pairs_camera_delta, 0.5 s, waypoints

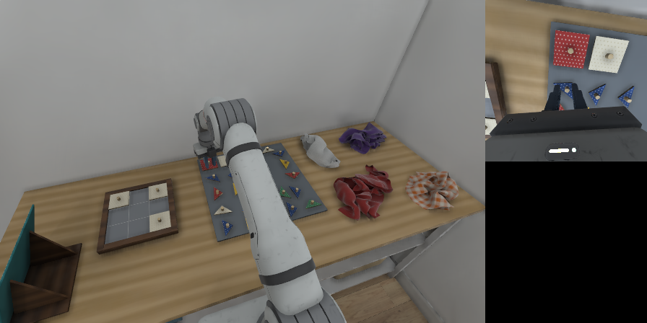R -141 11 1012, -1 71 70, 87 -34 36, 22. Base. Camera 1577, 0 -73 -68

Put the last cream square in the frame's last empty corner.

position x=+63 y=-45 z=+89 rotation rx=+0.4 ry=-1.6 rz=-1.4
